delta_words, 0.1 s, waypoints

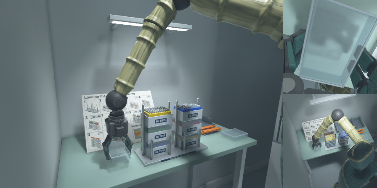R -102 370 609, -1 100 1, 91 0 42, 81. Base. Camera 423, 0 18 98, 100 0 0

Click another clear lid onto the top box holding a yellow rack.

R right 2 up 75 away 1 tipaway 0 close 12 B500500500
